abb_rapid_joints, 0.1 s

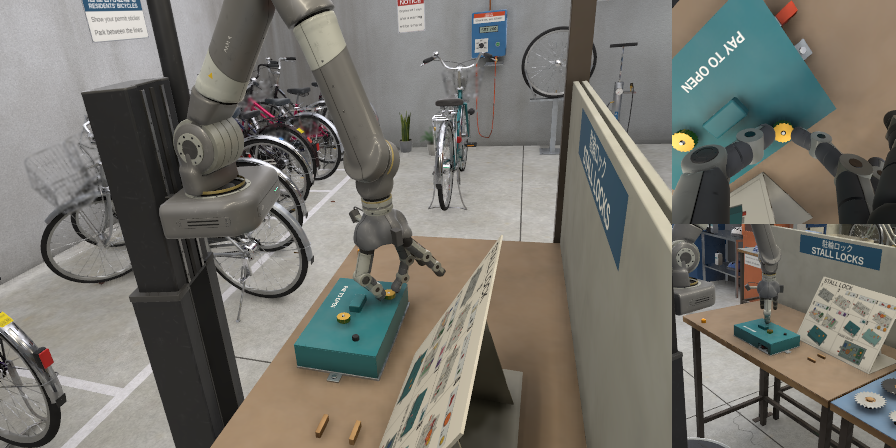R joints 19 27 -1 133 7 22 -73, 436 -118 84, 5 4 -100, 81 59 7, 17, tips 0 -22 175, 30 113 166, 0 18 178, -30 113 167. Torso joints 852. Base. Camera 490 -1008 599, -15 91 -38, 99 12 -10
MoveAbsJ [18.7,27.0,-1.3,132.6,6.7,21.8,-72.7], vmax, fine, tool0;
g_MoveTo 17.2;
Set_thumb [0.0,-22.3,175.5];
Set_index [30.3,113.1,165.8];
Set_middle [0.0,18.2,177.5];
Set_ring [-30.3,112.8,166.7];
Set_torso [852.4];
Set_base [0.0,0.0,0.0];

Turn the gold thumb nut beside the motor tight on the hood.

MoveAbsJ [9.7,27.0,-9.6,133.6,14.9,20.1,-51.1], vmax, fine, tool0;
g_MoveTo 2.7;
Set_thumb [0.0,-18.5,173.8];
Set_index [30.3,112.1,166.4];
Set_middle [0.0,12.2,175.4];
Set_ring [-30.3,112.1,167.2];
